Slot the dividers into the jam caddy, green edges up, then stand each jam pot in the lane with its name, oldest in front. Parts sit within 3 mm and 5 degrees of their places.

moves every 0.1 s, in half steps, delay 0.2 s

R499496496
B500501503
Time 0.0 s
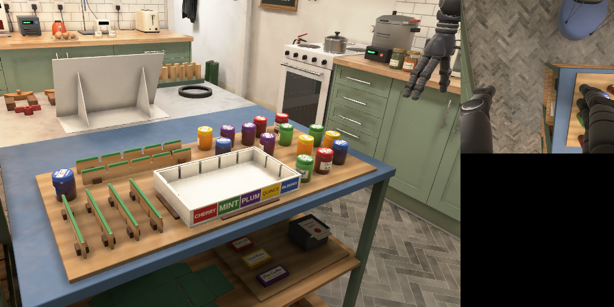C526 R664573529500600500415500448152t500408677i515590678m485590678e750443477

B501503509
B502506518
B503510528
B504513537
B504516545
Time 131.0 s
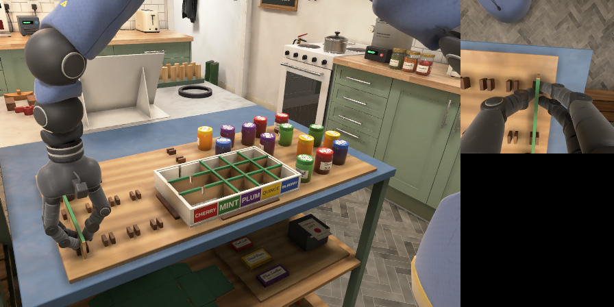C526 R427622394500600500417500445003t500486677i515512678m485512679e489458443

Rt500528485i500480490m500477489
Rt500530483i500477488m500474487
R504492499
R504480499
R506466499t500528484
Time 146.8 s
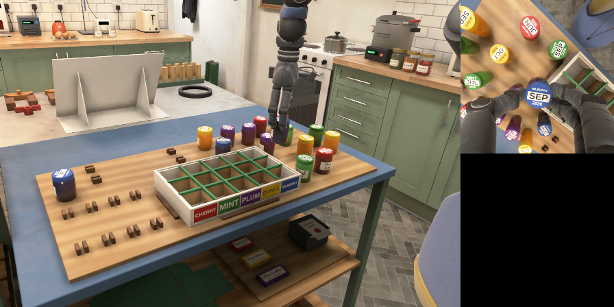C526 R539593497500600500468500405039t500469676i515532678m485530678e633451471

R441514483500488500500
R464520490500492502500
R487518496
R499510496
R504502498
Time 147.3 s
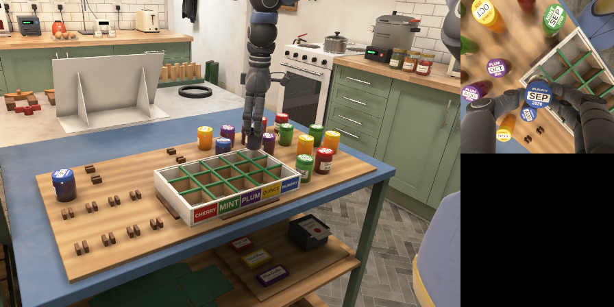C526 R521597493500600500480500402039t500469676i515532678m485530678e618459479

hold
R502496498
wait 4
R504494498
hold
hold
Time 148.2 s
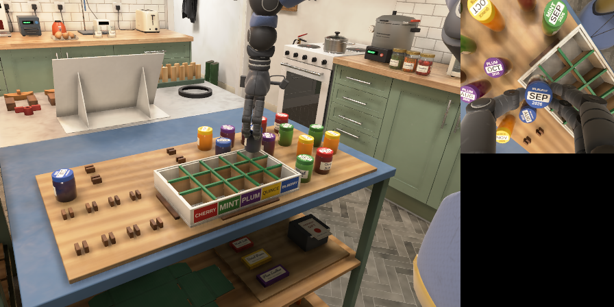C526 R521599493500600500479500402039t500469676i515532678m485530678e617460480

hold
R504512499
R506526499
R504536499
R502536500
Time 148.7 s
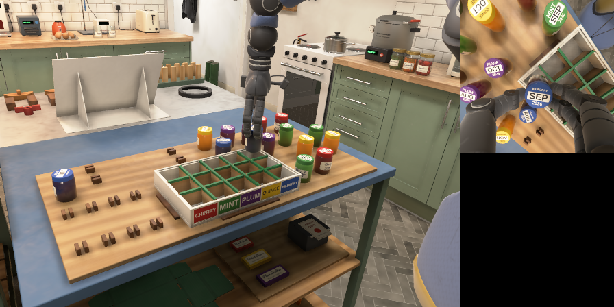C526 R522600493500600500479500402039t500469676i515532678m485530678e617460480

R502536498e488530514
R499532496e485526512
R502522498e485516508
R502512498e489510505
Re493510505
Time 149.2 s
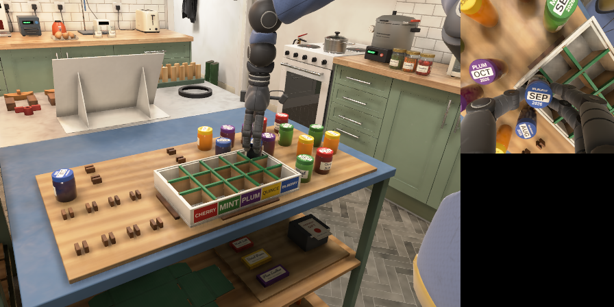C526 R522610493500600500479500402039t500469676i515532678m485530678e614465482

R502500498
hold
R502498498
hold
hold
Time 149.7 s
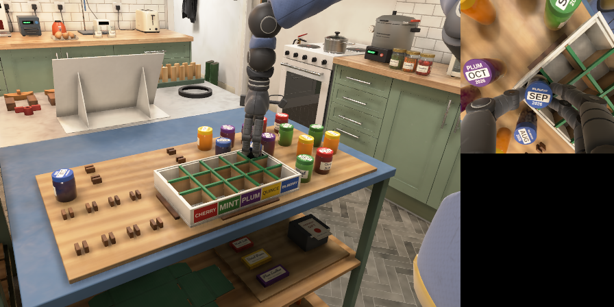C526 R522613493500600500479500402039t500469676i515532678m485530678e613466483

R502492498
R502488498
R500488498
R498492496
R498498496
R500502498
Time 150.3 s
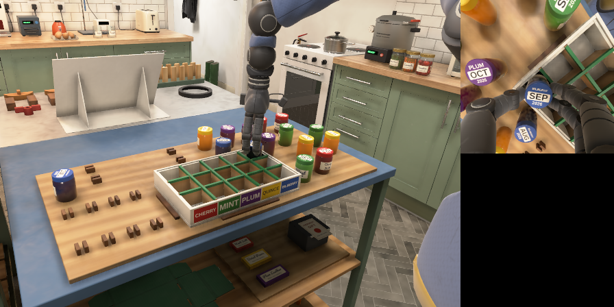C526 R522612493500600500479500402039t500469676i515532678m485530678e614465483

R500504500
hold
R502498498
hold
hold
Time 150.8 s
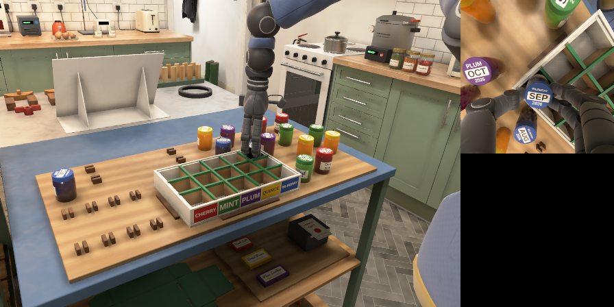C526 R521613493500600500479500402039t500469676i515532678m485530678e613466483

R502500498t500511497i500491498m500492498
Rt500500499i500499500m500499500
Rt500498500i500501500m500501500
R502494498t500498500i500503500m500503500
R504478498t500497500i500504500m500504500
R498460498t500492500i500508500m500509500
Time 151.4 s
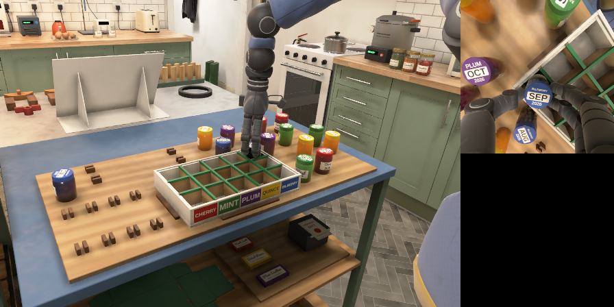C526 R521613493500600500479500402043t500467676i515533678m485531678e613466483

R477456509500512500500t500490500i500508500m500510500
R454466522500524500500i500506500
R433482531500530500500
R424494534500534498500
R431498529500532498500
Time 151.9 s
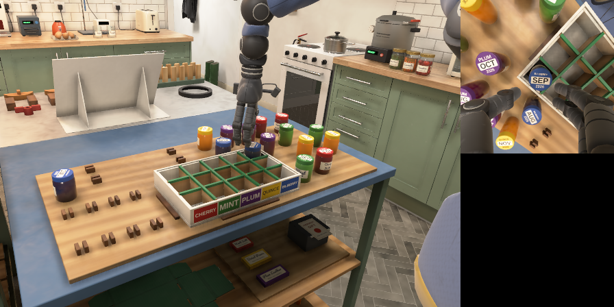C526 R515605497500600500468500405062t500457676i515542678m485542678e612466483

R446498521502524500500e460550519
R467498512502516502500
R487498506
R496498501
R500498498
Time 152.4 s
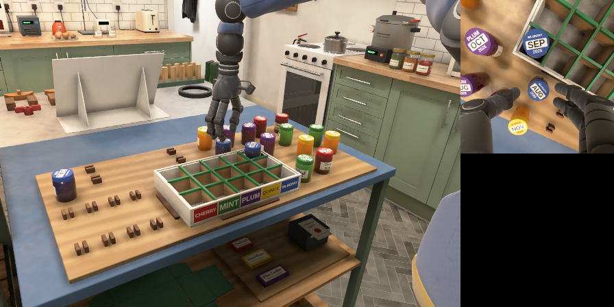C526 R500605504500600500448500415064t500456676i515542678m485542678e600478488

hold
R502496500500502500500
R502496498
hold
hold
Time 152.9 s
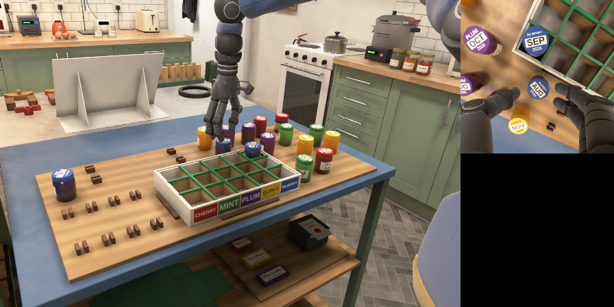C526 R500606504500600500447500415064t500456676i515542678m485542678e600478489

hold
R502506500t500505500i500495500m500495500
R500518500
R500526498
R500530498t500504500i500495500m500495500
R502526498t500504500i500495500m500495500
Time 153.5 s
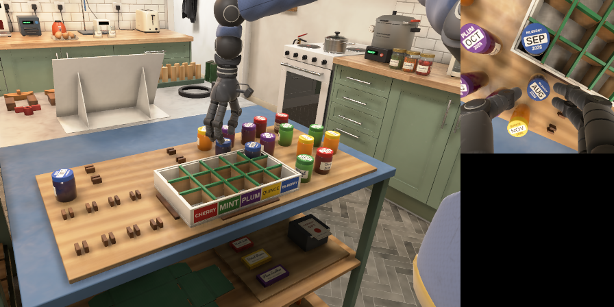C526 R499608504500600500447500415056t500460676i515539678m485539678e599479489

R502520498502498502500t500504500i500495500m500495500
R502510498t500504500i500495500m500495500
R504504498500500500500t500504500i500495500m500495500
Rt500504500i500501500m500495500
Rt500499500i500499500m500500501
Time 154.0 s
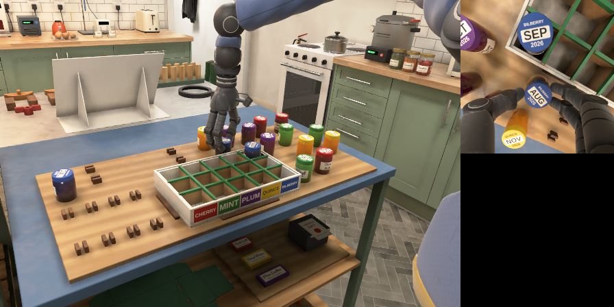C526 R499614504500600500448500415045t500465676i515533678m485532678e597481490

Rt500507499i500494499m500495499
Rt500515496i500486497m500488497
R502494498t500522493i500483495m500483494
R502488498t500520493m500484495
R502466498t500521493i500482495m500483495
R504442498
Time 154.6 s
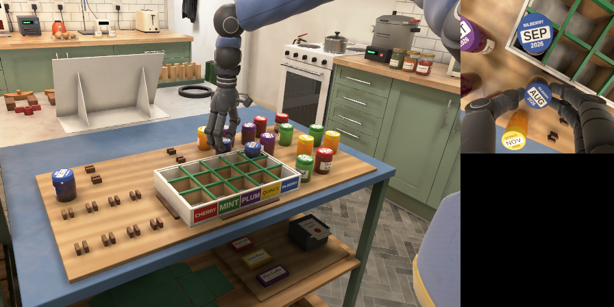C526 R499615504500600500448500415040t500468676i515531678m485530678e597481489

R509416493500494500500
R518400484500488500500t500521493
R535402473500484500500e544458482
R551416461500480500500e554454477
R568442449500478500500e561452472
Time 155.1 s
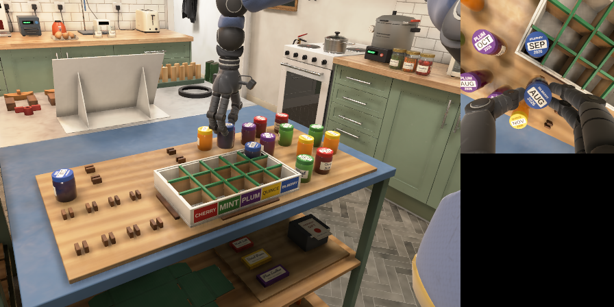C526 R501599503500600500451500413040t500468676i515530678m485530678e603474487

R581466437498478498500
R586484434498478498500
R584496435498478500500
R573510444498482500500
R557522456498486498500
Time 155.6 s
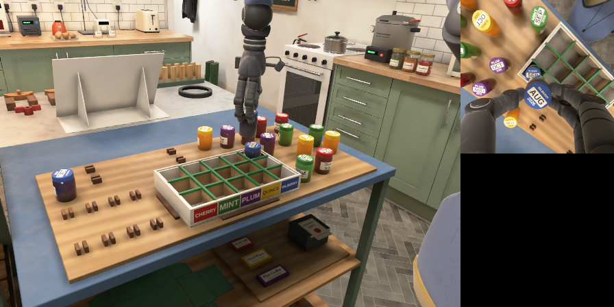C526 R521585487500600501471501404040t500468676i515530678m485530678e625458476

R529540476498492498500
R509552491
R501548496
R500532498e490522513
R502512498
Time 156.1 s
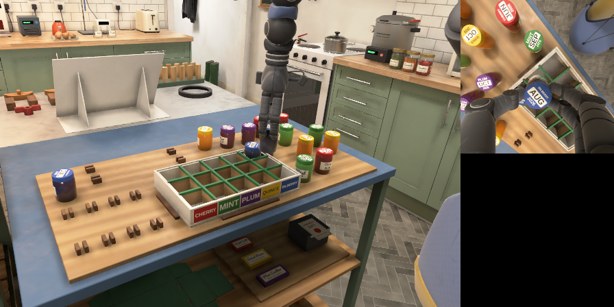C526 R531594480500600500480500402040t500468676i515530678m485530678e628458475

hold
hold
hold
R500496498
hold
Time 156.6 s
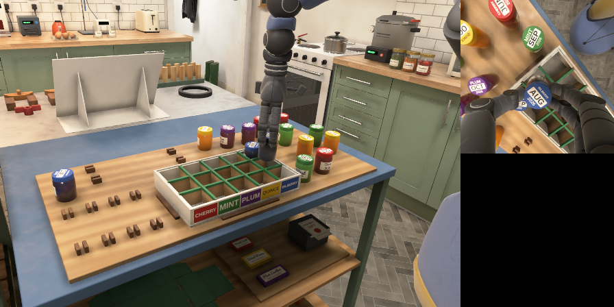C526 R531599480500600500480500402040t500468676i515530678m485530678e627460477

R500496498
R498496498
hold
hold
hold
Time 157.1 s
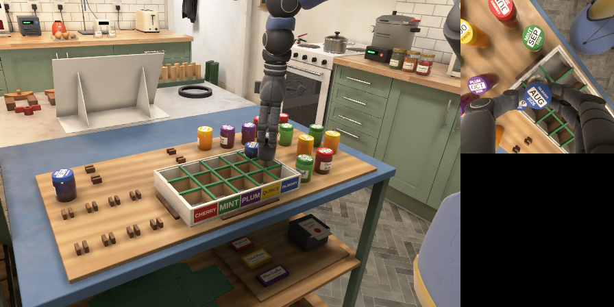C526 R531599480500600500480500402040t500468676i515530678m485530678e626460477

R501510496
R501526494
R499536494
R499536496
R502536498
R500530498
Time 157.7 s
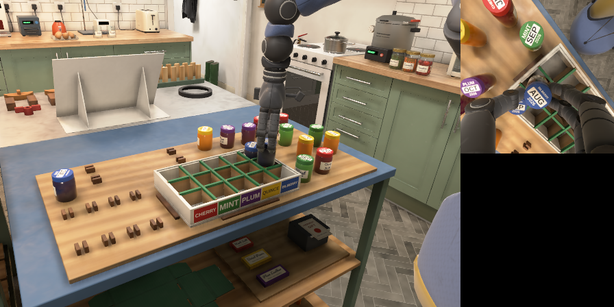C526 R530604479500600499480499402040t500468676i515530678m485530678e624462478

R502522498
R502510498
R501504496
hold
R502500498
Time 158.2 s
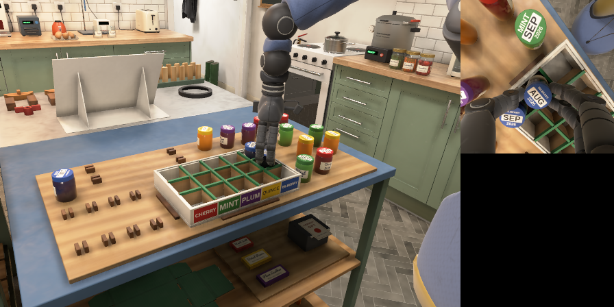C526 R531613479500600500480500402040t500468676i515530678m485530678e621465481

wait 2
R500502498t500516496i500487497m500487497
Rt500505499i500496499m500496499
R502500498t500499500i500501500m500501500
R502496498t500498500i500502500m500502500
R502480498t500497500i500503500m500503500
R500464498t500496500i500504500m500504500e513494494
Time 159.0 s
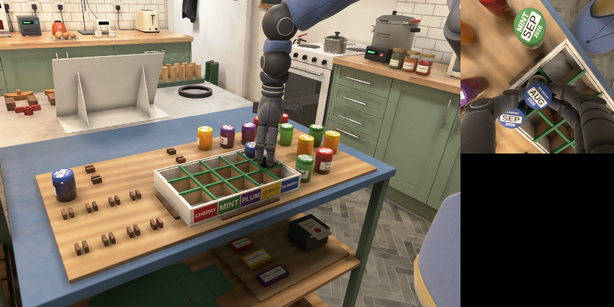C526 R531613479500600500480500402042t500467676i515532678m485531678e621465481

R494460497t500490500i500510500m500510500e510496497
R483466492t500492500e496504502
R456480484i500506500
R425492477
R404498472
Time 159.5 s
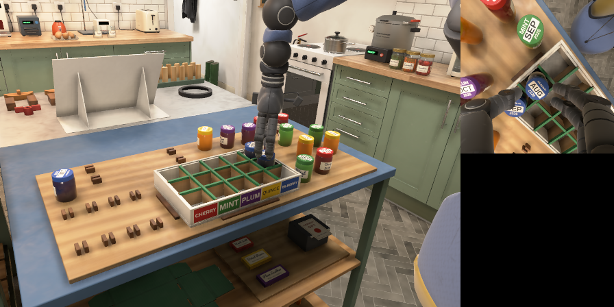C526 R529606479500600500480500402059t500458676i515540678m485540678e623464480

R397498469
R397498467e414576535
R397496467e413584531
R395496467e409586526
R403498468e412588519
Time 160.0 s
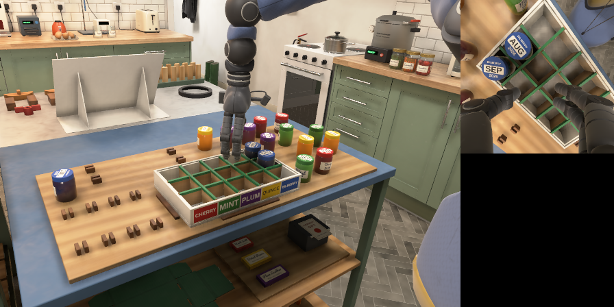C526 R501605471500600499480499402063t500457676i515542678m485542678e599483490

R435498478
R468496488
R485494492502500502500
R487496492
R485498494
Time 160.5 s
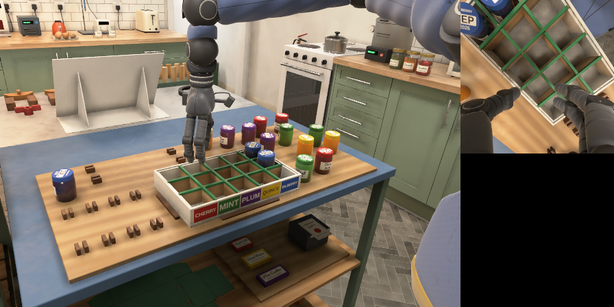C526 R483605466501600499479499402063t500457676i515542678m485542678e585496493

R483498494
R483498492
R485496492
R485496494
R485496494
